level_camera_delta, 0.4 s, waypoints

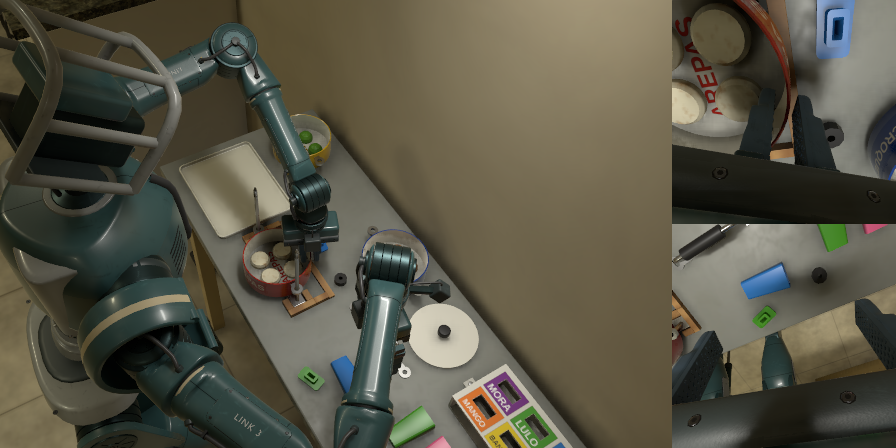R 107 968 502, 1 100 0, 33 0 -94, 110. L -8 1163 792, 0 100 1, 99 0 14, 16. Base. Camera 1214, 3 80 60, 100 -4 0

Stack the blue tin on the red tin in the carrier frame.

R500500500 L518458497500494500500
